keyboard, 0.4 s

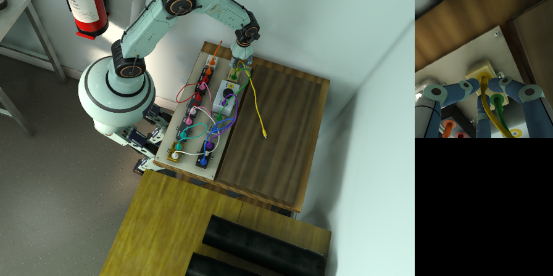R 236 1334 994, 1 100 1, 24 1 -97, 15, tips 0 -15 146, 14 7 146, -14 8 146. Base. Camera 2196, 7 90 43, 100 -8 0

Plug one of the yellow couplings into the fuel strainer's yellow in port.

> x15 thumb 0 5 0 index -7 -4 0 middle 8 -4 -1
